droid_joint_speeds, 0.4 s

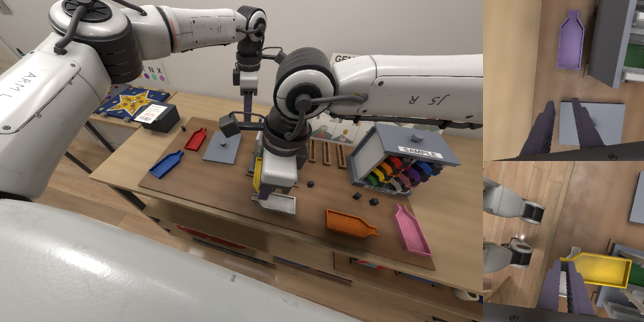R joints 103 12 -93 109 -78 82 -3, 336 30 915, -1 7 -100, 99 15 0, 11. L joints 103 15 -110 51 -70 86 -39, 609 151 911, 0 0 -100, -95 -30 0, 30. Torso joints 299. Base. Camera 142 23 1262, 60 19 -78, 31 -95 0

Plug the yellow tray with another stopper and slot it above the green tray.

[-0.02, -0.07, -0.02, -0.27, 0.01, 0.02, 0.02, 1.00, 0.00, 0.00, 0.00, 0.00, 0.00, 0.00, 0.00, 0.77, 0.000, 0.000, 0.000, 0.000]
